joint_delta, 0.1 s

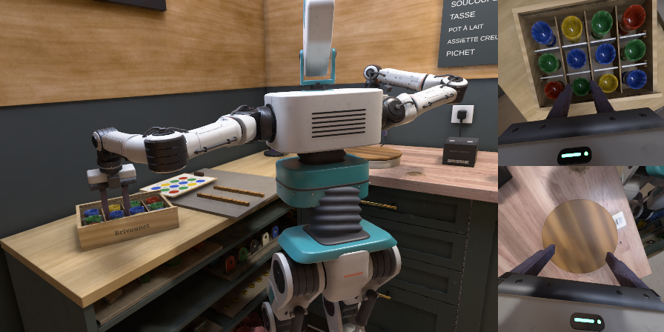R joints 153 79 -132 118 -71 104 -143, 338 -384 212, 0 0 -100, 0 100 0, 128. L joints 95 135 -93 107 -90 81 -15, 146 644 66, 17 4 -98, 24 -97 0, 45. Torso joints 330. Base. Camera -888 473 457, 94 -24 -25, -26 -97 -5

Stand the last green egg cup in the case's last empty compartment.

R501500500499500501500500 L499500501500500502501515
